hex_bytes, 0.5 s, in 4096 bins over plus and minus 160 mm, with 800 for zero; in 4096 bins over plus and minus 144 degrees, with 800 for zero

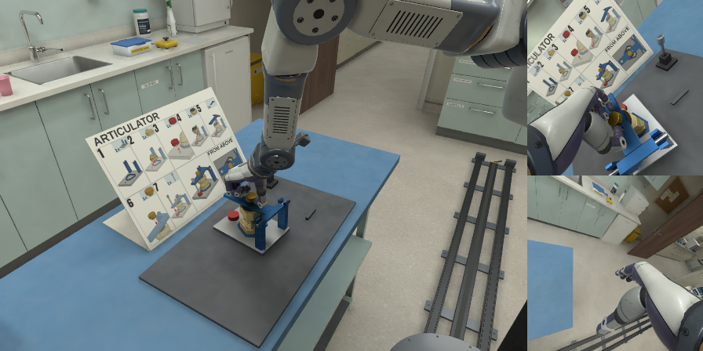R 387 93 1134, 0 100 0, -38 0 92, 96, tips 15 -12 123, 21 106 124, 4 106 125, -13 107 122, -28 104 102. L -36 529 709, 0 100 0, 70 0 -71, 19, tips 17 -23 107, 17 -71 107, 6 -43 74, -10 -40 66, -21 -39 59. Base. Camera 630, 0 54 84, 100 0 0

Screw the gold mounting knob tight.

8008008008008008000008008008008008008008008008008008008008008008007F1816801807803503CCD800800800800800800800800800800800800800800800800800800
